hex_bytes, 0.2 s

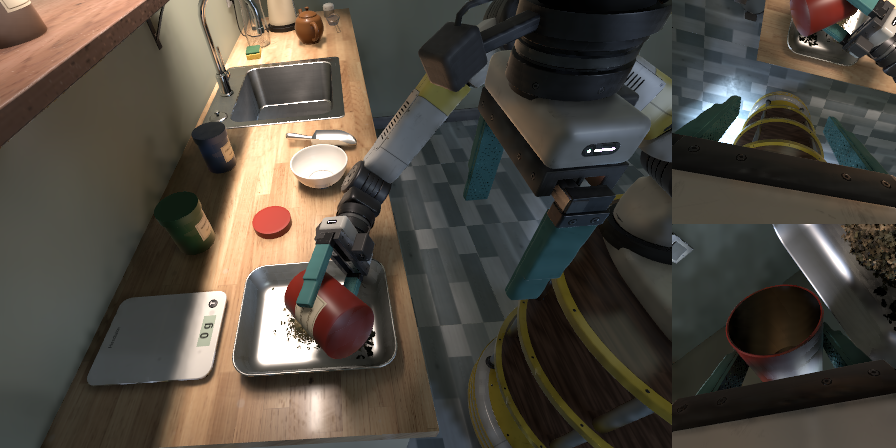R -58 450 240, -31 12 -94, 38 92 -1, 85. L 132 245 208, 0 100 0, -3 0 100, 110. Camera 1487, -6 73 68, 100 9 0

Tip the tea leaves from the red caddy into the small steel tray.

8018027FC772860518512800800800800800800000
